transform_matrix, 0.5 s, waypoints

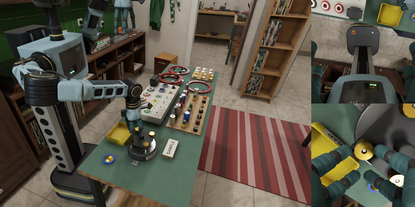R 497 -205 105, 1 0 -100, 58 -81 0, 27, tips 19 -22 130, 19 22 131, -19 8 127, -19 -12 128. L 412 0 510, 0 0 -100, 0 -100 0, 112, tips 19 66 131, 19 -66 131, -19 -66 131, -19 66 131. Base. Camera 702 -812 680, -14 82 -56, 98 19 3
right matrix: 0.812 0.584 0.005 0.497 0.584 -0.812 -0.002 -0.205 0.003 0.005 -1.000 0.105; gripper: 0.027; thumb: 0.019 -0.022 0.130; index: 0.019 0.022 0.131; middle: -0.019 0.008 0.127; ring: -0.019 -0.012 0.128
left matrix: 1.000 0.000 0.000 0.412 0.000 -1.000 0.003 0.000 0.000 -0.003 -1.000 0.510; gripper: 0.112; thumb: 0.019 0.066 0.131; index: 0.019 -0.066 0.131; middle: -0.019 -0.066 0.131; ring: -0.019 0.066 0.131
base: 0.000 0.000 0.000

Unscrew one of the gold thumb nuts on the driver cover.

right matrix: 0.751 -0.660 -0.002 0.498 -0.660 -0.751 -0.003 -0.182 0.001 0.003 -1.000 0.105; gripper: 0.029; thumb: 0.019 -0.023 0.131; index: 0.019 0.023 0.131; middle: -0.019 0.022 0.131; ring: -0.019 -0.021 0.131
left matrix: 1.000 0.000 0.001 0.412 0.000 -1.000 0.003 0.000 0.001 -0.003 -1.000 0.510
